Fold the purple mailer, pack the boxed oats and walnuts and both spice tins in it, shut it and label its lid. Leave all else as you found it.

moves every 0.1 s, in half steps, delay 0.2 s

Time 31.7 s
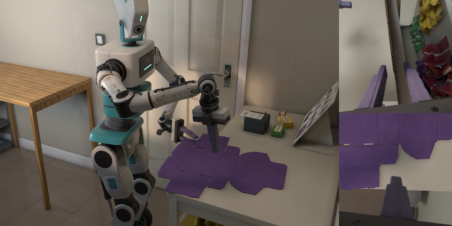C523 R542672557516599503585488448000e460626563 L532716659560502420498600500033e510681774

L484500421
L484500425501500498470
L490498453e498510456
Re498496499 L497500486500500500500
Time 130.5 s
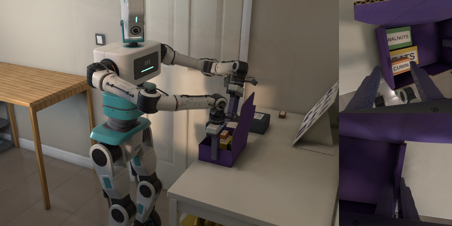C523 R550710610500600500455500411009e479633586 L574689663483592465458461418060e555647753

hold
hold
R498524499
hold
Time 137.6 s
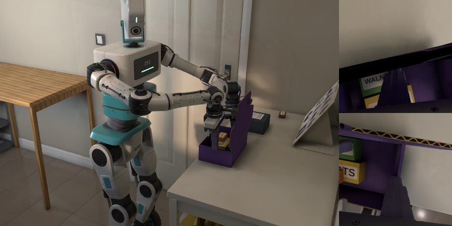C523 R549697609508598516456518412000e472631578 L576706631508592461450470419000e553653729

L480446557500500500530
L474448567
L475454565
L484472541
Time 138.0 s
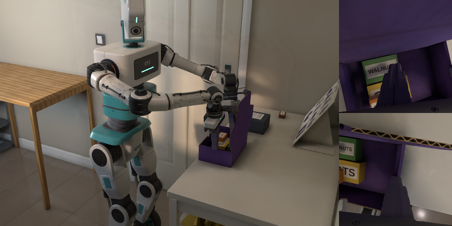C523 R549697609508598516456518412000e472631578 L572693641509592461450470419030e555650739

L494492515
hold
hold
hold
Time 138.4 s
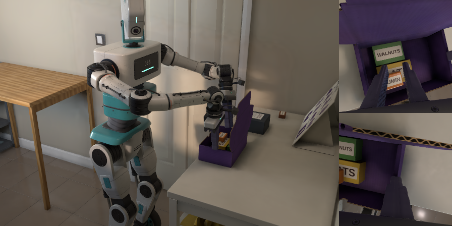C523 R549697609508598516456518412000e472631578 L569689646508592461450470419030e556649744

hold
R496478499498498499510e496480494 L516496525500498496537
R491452495498494499535 L531492553500496489540e499488558
R481450488495482496500 L542490574499496487540e494484577
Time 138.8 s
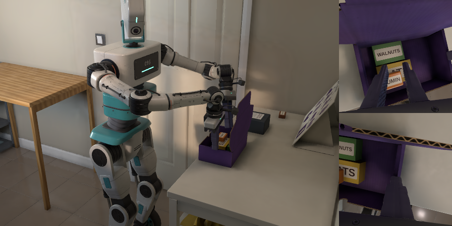C523 R549694609508598515457517412000e471629578 L572689650511592461450471418030e556649746

R463466479493470491500 L549490583498496484540
R441468464491452486500 L558490589498494482540
R423462455487436484500 L563488593499494480532
R416458450486430482500 L566488594499494480500
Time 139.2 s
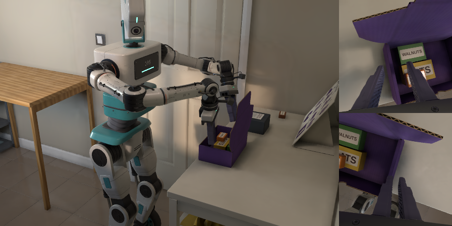C523 R541687604512598513479515403034e462625571 L582687666522589460450476417068e553645764

R416458450486430482500 L572492592498494482500
R416458450485430483500 L575494589498494482500
R422460453487434484500 L577496588499494480500
R451476470493458491500 L580498587499492480500
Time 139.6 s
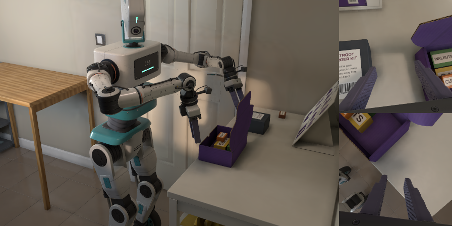C523 R521676592521597510538501408035e439623561 L599684689538584460450482415078e545640782

R482494491 L581500585500492483500
L583504584500492483500
L584508582498492482500
L586510578498492482500
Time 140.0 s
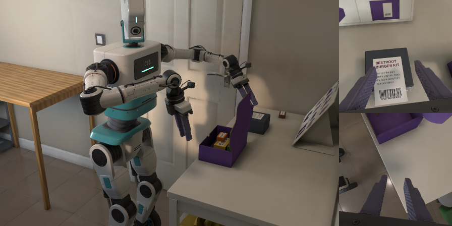C523 R516674590523597511549498413035e431622559 L615685705549578462453488413078e538635792

L586514576499492480500
L586520576499492480500
L586524576500492483500e500500500
L585530574500492483500
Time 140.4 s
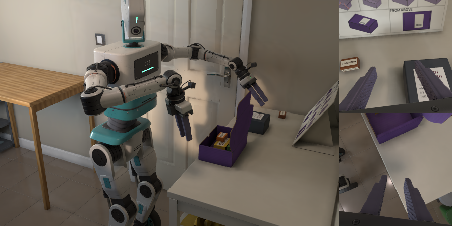C523 R516674590522597511549498413035e431622559 L634688722562570464456493410078e535634795

L585534569499492480500
L583544569499492480500
L576546564500492483500
L545530539500494489500
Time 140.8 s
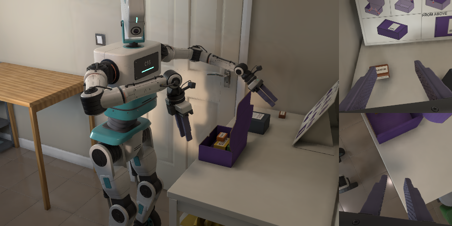C523 R516674590522597511549498413035e431622559 L655696740574560468461499408078e537638792

L515512512
hold
hold
hold
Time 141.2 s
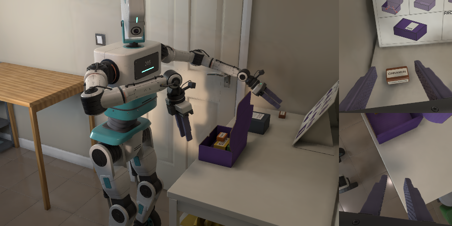C523 R516674590522597511549498413035e431622559 L658699744576557470463500407078e539641790

hold
hold
L499500497
hold
hold
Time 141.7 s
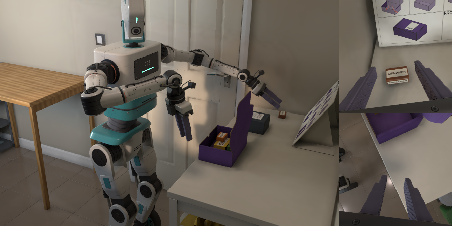C523 R516674590522597511549498413035e431623559 L658699743576557470463500407078e539641790

hold
L515522495500496500503
L528542489500492500500
L528550487
L524546492502496501500
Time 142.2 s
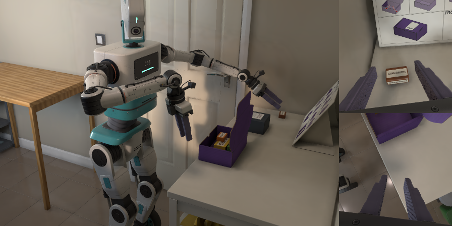C523 R516674590522597511549498413035e431623559 L660702742577557471465500406078e541645786

L522540493
L518534492500500500494
L510522497
L504508500
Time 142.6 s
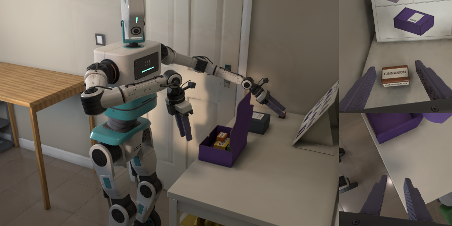C523 R516674590522597511549498413035e431622559 L666711740577558473467500406081e545651777

hold
hold
L499500502500500500494
hold
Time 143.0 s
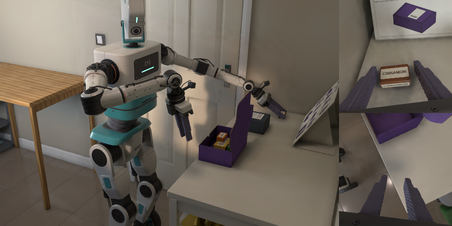C523 R516674590522597511549498413035e431623559 L667713740577558473467500406075e545652775

L500500500500500500494
hold
L500500500500500500494
hold
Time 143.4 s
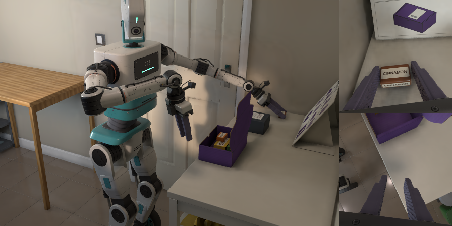C523 R516674590522597511549498413035e431623559 L667713740577558473467500406063e545652776

L500500500500500500494
hold
L500500500500500500494
L500494500
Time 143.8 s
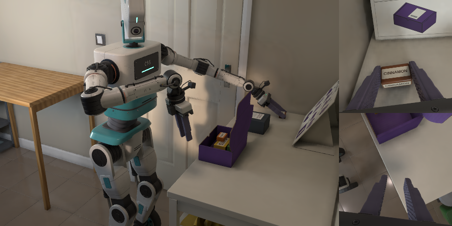C523 R516674590522597511549498413035e431623559 L667713740577558473467500406057e545652776

L498462499
L492430493
L466422476500502500500
L438428455500504500500
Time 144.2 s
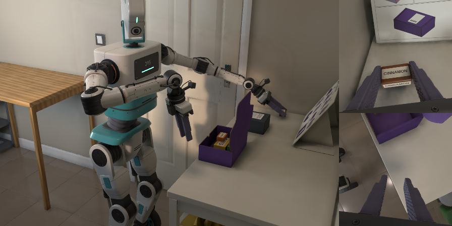C523 R516674590522597511549498413035e431623559 L666706740577558473467500406057e544648779

L420438441497504501500
L413446436497506501500
L409454437499506502500
L407458436499506502500
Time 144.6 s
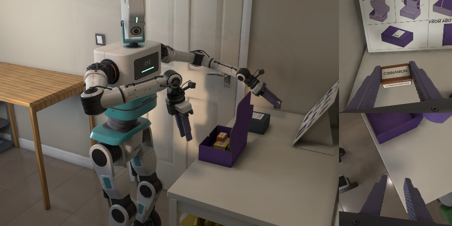C523 R516674590522597511549499413035e431623559 L650692728576558471465500406057e538640791

L404466433499506502500
L402472432499506502500
L405478431
L403484428497504501500e503500497
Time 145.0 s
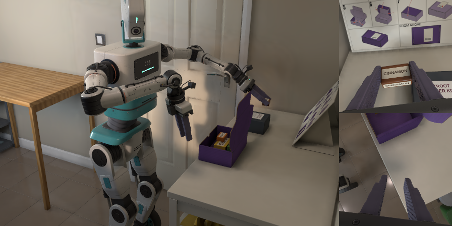C523 R516674590522597511549499413035e431623559 L629683714575558468461500408057e534636796

L405492425499506502500
L408494421499506502500
L411500418499504502500
L416504414500504500500
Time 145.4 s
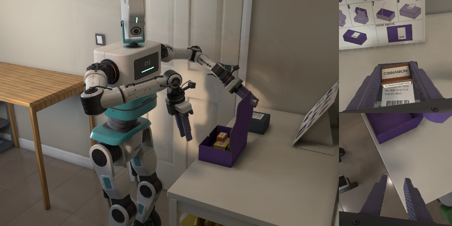C523 R516674590522597511549498413035e431623559 L608681698574558465458499409057e536639793

L422506408500504500500
L428510403e533568410
L436514400500502500500
L446516395500504500500
